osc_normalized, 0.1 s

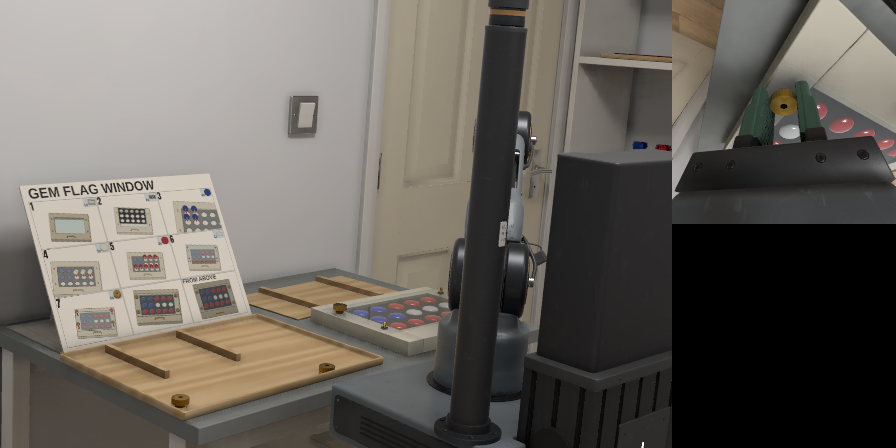R 398 -431 52, 0 0 -100, -69 72 0, 25. Base. Camera -876 1196 561, 72 -67 -18, -67 -74 7

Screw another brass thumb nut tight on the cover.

[0.000, 0.000, 0.000, 0.000, 0.007, -0.322, 0.55, 0.000, 0.000, 0.000]
